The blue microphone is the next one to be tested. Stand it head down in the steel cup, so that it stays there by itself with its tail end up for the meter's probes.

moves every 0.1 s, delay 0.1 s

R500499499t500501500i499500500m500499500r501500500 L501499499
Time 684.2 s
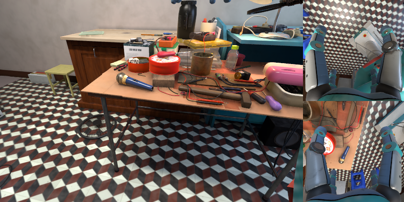C531 R528495361500600500426500432126t500427623i572500623m500572623r428500623e596457340 L457457302500600500574499567126t500573623i573500623m500427623r427500623e420417241

R493500503500503500500t500509500i491500500m500491500r509500500
R482502508500507501500t500512500i488500500m500488500r512500500e480517516
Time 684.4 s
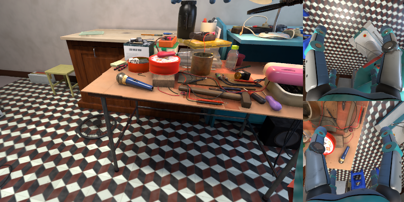C531 R528495361500600500426500433126t500428623i571500623m500571623r429500623e596457340 L457457302500600501574499567126t500573623i573500623m500427623r427500623e420417241

R470508512500509501500t500511499i489500499m500489499r511500499e473516519
R464516514501511501500t500508499i490500499m500490499r510500499e467518520
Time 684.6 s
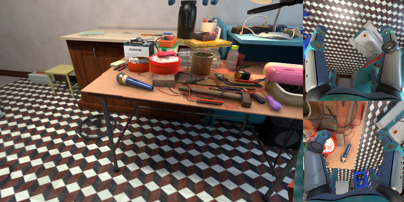C531 R523496364499600500422499438111t500438623i562500624m500562624r438500624e592461343 L457457302500600500574499567126t500573623i573500623m500427623r427500623e420417241

R462524515501512501500t500506500i489500500m500489500r511500500e468517517 L500498499
R463531515500513501500t500505500i488500500m500488500r512500500e469519514
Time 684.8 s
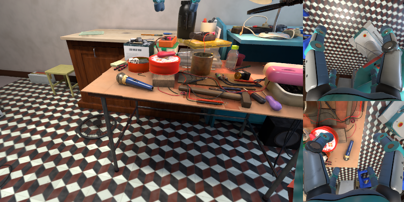C531 R514501367499600501417499445100t500443623i556500623m500556623r444500623e584464348 L457457302500600500574499567126t500573623i573500623m500427623r427500623e420417241

R466535514501512501500t500505500i488500500m500488500r512500500
R469540513501510501500t500506500i495500500m500495500r505500500
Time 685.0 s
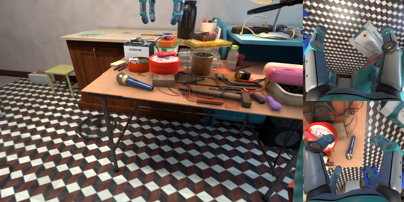C531 R506508371498600501412499453090t500446623i549500623m500549623r451500623e577468351 L457457302500600501574499567126t500573623i573500623m500427623r427500623e420417241

R472542512500510502500t500508500i495500500m500495500r505500500
R474543511500509502500t500509500
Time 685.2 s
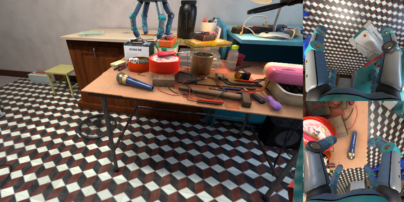C531 R499517374498600501408498460082t500449623i545500623m500545623r455500623e570474353 L457456302500600500574499567126t500573623i573500623m500427623r427500623e420417241

R477541509501508501500t500501500i493500499m500493499r507500499
R481538507501507500500t500514498i475500494m500475494r525500494
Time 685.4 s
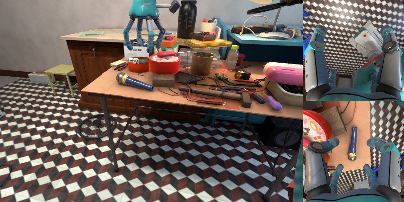C531 R494527376497600501406497466074t500455623i543500623m500543623r457500623e565480354 L457456302500600500574499567126t500573623i573500623m500427623r427500623e420417241

R485531506501505500500t500506499i493500499m500493499r507500499
R489524505500504501500t500501500i507500501m500507501r493500501
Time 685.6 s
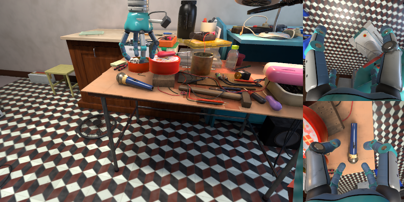C531 R490534378497600502405498470065t500457623i535500622m500535622r465500622e561485354 L457456302500600500574499567126t500573623i573500623m500427623r427500623e420417241

R493514502i513500503m500513503r487500503
Rt500497501
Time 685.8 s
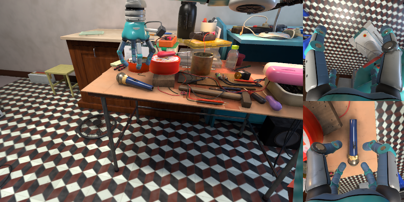C531 R487541379496600502404497473063t500460622i536500622m500536622r464500622e558488353 L457456302500600500574499567126t500573623i573500623m500427623r427500623e420417241

R500499499501500500500
hold
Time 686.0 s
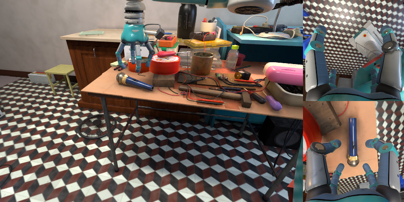C531 R487541379496600502404497473069t500458623i541500623m500541623r459500623e557489353 L457456302500600500574499567126t500573623i573500623m500427623r427500623e420417241

Rt500501500i499500500m500499500r501500500
R500507501t500509500i490500500m500490500r510500500
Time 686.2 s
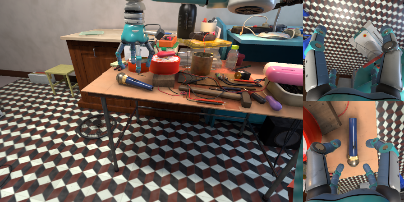C531 R487541379496600502404497473070t500458623i541500623m500541623r459500623e557489353 L457456302500600500574499567126t500573623i573500623m500427623r427500623e420417241

R499520503t500505500i493500499m500493499r507500499
R499528503t500517496i476500493m500476493r524500493 L501499500
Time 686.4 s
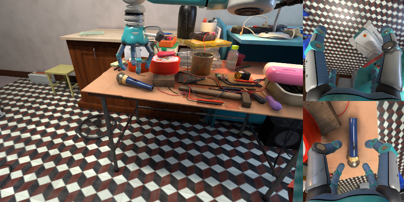C531 R487544380496600502404497473061t500463623i537500624m500537624r463500624e557490353 L457456302500600500574499567126t500573623i573500623m500427623r427500623e420417241

R499527501t500505500i496500500m500496500r504500500
R499522499t500511497i486500496m500486496r514500496
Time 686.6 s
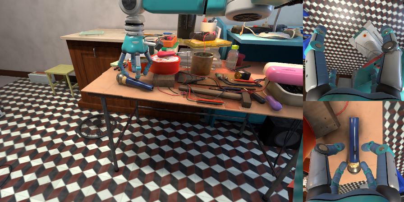C531 R486551380496600502404497473042t500471622i526500621m500526621r474500621e556493352 L457457302500600500574499567126t500573623i573500623m500427623r427500623e420417241

R498515497500501500500t500497502i506500503m500506503r494500503
R501508494500503500500i506500502m500506502r494500502
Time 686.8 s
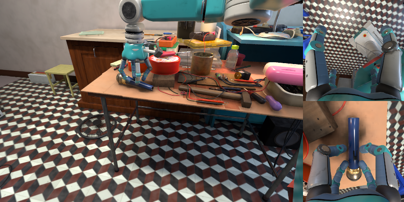C531 R486555380496600502404497473037t500474621i523500621m500524621r476500621e555495352 L457456302500600500574499567126t500573623i573500623m500427623r427500623e420417241

R504506490500503500500m500508502r493500502
R507501487500502500500m500503501r496500501
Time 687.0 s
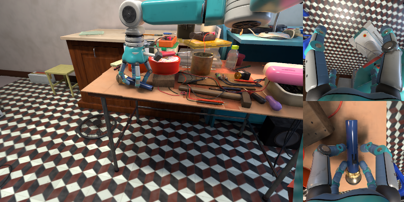C531 R486557378496600502403497476046t500470623i529500623m500529623r470500623e555496351 L457457302500600500574499567126t500573623i573500623m500427623r427500623e420417241

R511499485500502500500
R513499486
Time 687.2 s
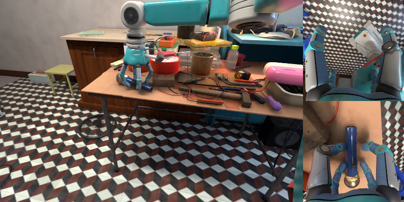C531 R488557375496600502403497477049t500469623i531500623m500531623r467500624e557497351 L457456302500600500574499567126t500573623i573500623m500427623r427500623e420417241

R512499489
R508499493
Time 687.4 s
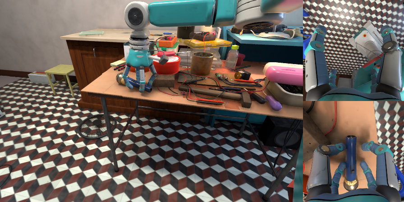C531 R491558373496600502403497478048t500469623i531500623m500531623r466500624e561497350 L457456302500600500574499567126t500573623i573500623m500427623r427500623e420417241

Rr502500500
hold
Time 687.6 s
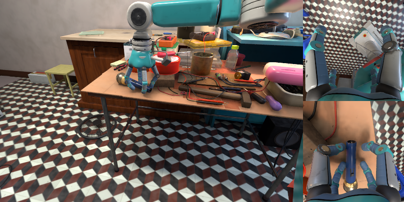C531 R492558371496600502403497478048t500469623i531500623m500531623r466500624e563497350 L457456302500600500574499567126t500573623i573500623m500427623r427500623e420417241

Rr503500499
Rr502500499
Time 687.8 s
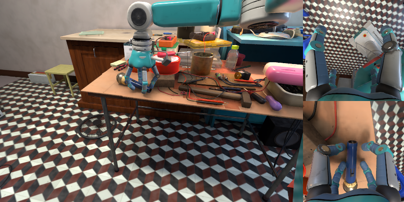C531 R492558371496600502403497478048t500469623i531500623m500531623r467500624e563497350 L457456302500600500574499567126t500573623i573500623m500427623r427500623e420417241

hold
hold
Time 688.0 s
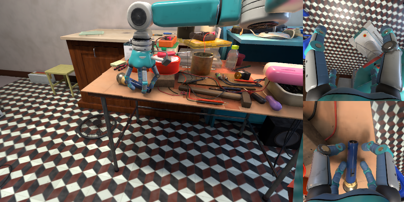C531 R492558371496600502403497478048t500469623i531500623m500531623r469500623e563497350 L457456302500600500574499567126t500573623i573500623m500427623r427500623e420417241

R500497500
hold
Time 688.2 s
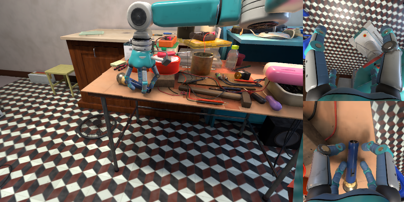C531 R492558371496600502403497478048t500469623i531500623m500531623r469500623e563497350 L457456302500600500574499567126t500573623i573500623m500427623r427500623e420417241

hold
R501499500501501500500t500502500i499500500m500498500
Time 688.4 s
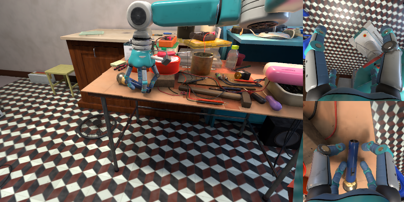C531 R492557371496600502403497478048t500469623i531500623m500531623r469500623e563496350 L457456302500600500574499567126t500573623i573500623m500427623r427500623e420417241

R502499499501504500500t500506500i495500500m500494500r504500500
R503500499500506500500
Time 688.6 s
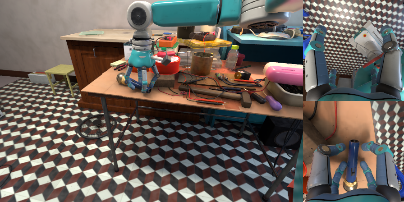C531 R492558371496600503402497479046t500470623i530500623m500530623r469500623e563496350 L457456302500600500574499567126t500573623i573500623m500427623r427500623e420417241

R503500500500506500500t500506500i495500500m500494500r504500500
R502500500500504500500t500506500i495500500m500494500r504500500
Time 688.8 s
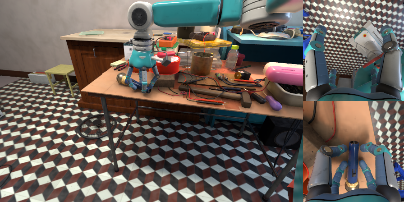C531 R493558371497600503401497484038t500474623i527500623m500526624r472500623e564497350 L457456302500600500574499567126t500573623i573500623m500427623r427500623e420417241

Rt500506500i495500500m500497500r504500500
Rt500506499i495500500m500500499r504500500
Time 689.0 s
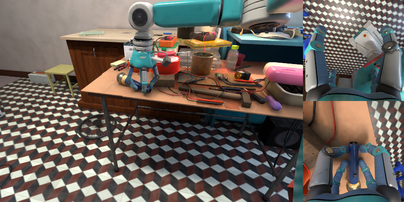C531 R493558371497600503401497486033t500478624i524500623m500524624r474500623e564497350 L457456302500600500574499567126t500573623i573500623m500427623r427500623e420417241

Rt500500499i495500500r504500500
Ri499500500r505500500
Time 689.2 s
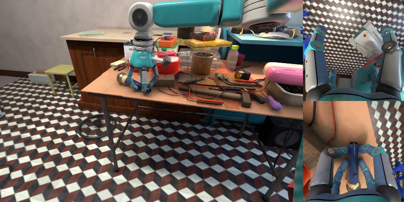C531 R493558371497600503401497486032t500480624i522500623m500525624r476500623e564497350 L457456302500600500574499567126t500573623i573500623m500427623r427500623e420417241

Rt500507497i492500496m500491497r507500497
Rt500521490i474500485m500473486r525500486
Rt500530481i462500471m500461472r537500472
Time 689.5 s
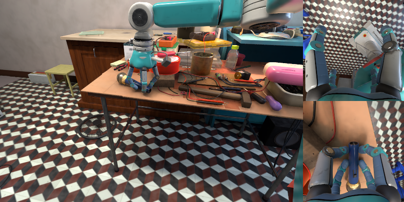C531 R493558372497600503401497486033t500479623i522500624m500525623r477500623e564497350 L457456302500600500574499567126t500573623i573500623m500427623r427500623e420417241

Rt500531477i459500466m500459467r540500467
Rt500530478i461500467m500460469r538500469
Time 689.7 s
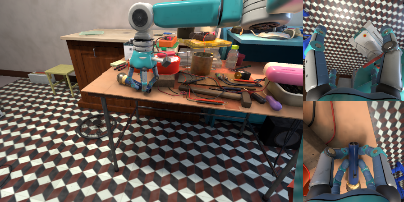C531 R493558371497600503401497486025t500482622i519500622m500521622r480500621e564497350 L457456302500600500574499567126t500573623i573500623m500427623r427500623e420417241

Rm500461469r538500470
hold
R500496499
R500491499498499496500
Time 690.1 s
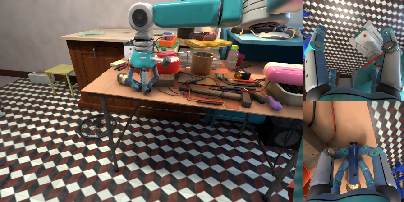C531 R493558371497600503401497486024t500483622i519500622m500521622r480500621e564497350 L457456302500600500574499567126t500573623i573500623m500427623r427500623e420417241

R499485499496498492500
R499481499496496488500
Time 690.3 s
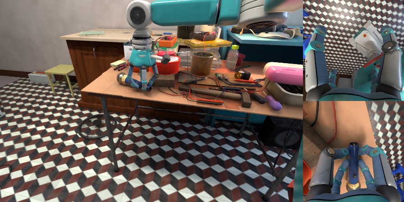C531 R493557371499600501401500486024t500483622i519500622m500521622r480500621e563496350 L457456302500600500574499567126t500573623i573500623m500427623r427500623e420417241

R499477499498494486500
R498473499500492486500
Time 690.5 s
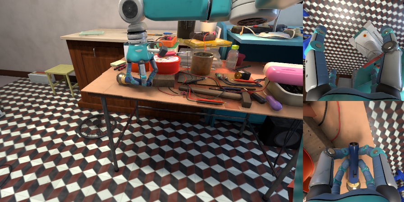C531 R494553371512599497402511482024t500483622i519500621m500521622r480500621e558495351 L457456302500600500574499567126t500573623i573500623m500427623r427500623e420417241

R499468499501490486500e476477507
R501464500501489486500e479469507
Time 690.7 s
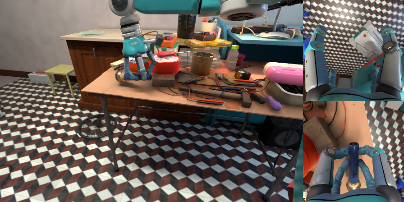C531 R493547371523597499406522475024t500483622i519500621m500521622r480500622e552492353 L457456302500600500574499567126t500573623i573500623m500427623r427500623e420417241

R505460501502489486500e483463507
R512458501503489486500e494460505
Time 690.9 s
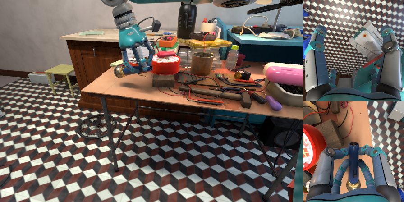C531 R494539371534594502411533468025t500483622i519500621m500521622r480500621e547486354 L457457302500600500574499567126t500573623i573500623m500427623r427500623e420417241

R519458502504489487500e501458504
R526459503504488488500e508457502
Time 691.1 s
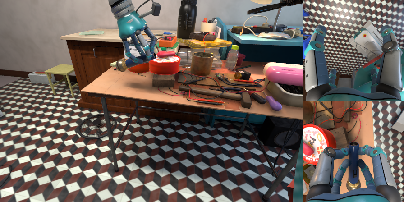C531 R497533372542591505417541463025t500483622i519500621m500521622r480500621e545477356 L457457302500600500574499567126t500573623i573500623m500427623r427500623e420417241

R531463505504488487500e512459500
R533468507505488487500e516460497
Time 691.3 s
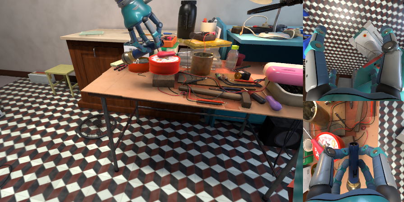C531 R504522373552584514427552455025t500483622i519500621m500521622r480500621e547467356 L457457302500600500574499567126t500573623i573500623m500427623r427500623e420417241

R535473508505488488500i461499468m500461468r538499469e516465496
R534476510504488488500e517469494 Le500500500
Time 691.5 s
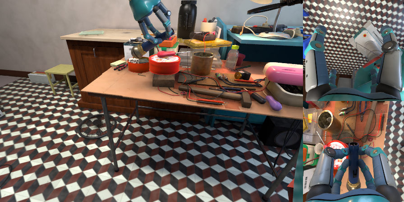C531 R512516375559578522437561451025t500483622i519500621m500521622r480500621e550459356 L457456302500600500574499567126t500573623i573500623m500427623r427500623e420417241

R532482511504488488500e514475494
R529485513505487488500e513479494
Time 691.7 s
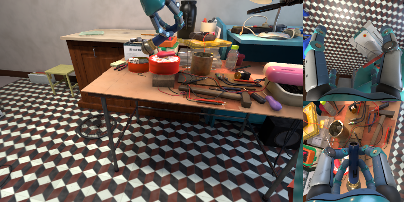C531 R520511378564571529449568447025t500483622i519500622m500521622r480500621e553452354 L457457302500600500574499567126t500573623i573500623m500427623r427500623e420417241

R527488513505487488500e512482494
R525490515505488489500e510484494
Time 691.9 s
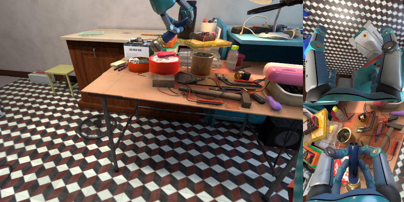C531 R527509381567564538461574445025t500483622i519500622m500521622r480500621e556447353 L457457302500600500574499567126t500573623i573500623m500427623r427500623e420417241

R524491516505488489500e512489495
R523491516505487489500e514495496
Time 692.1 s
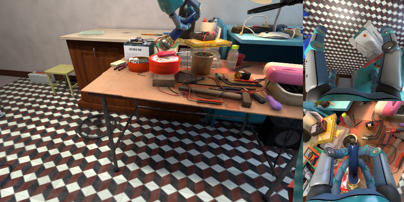C531 R531507384568558545470577444025t500483622i519500622m500521622r480500621e559443352 L457457302500600500574499567126t500573623i573500623m500427623r427500623e420417241

R522492518505487488500
R520492519505487489500i461499469r538499469
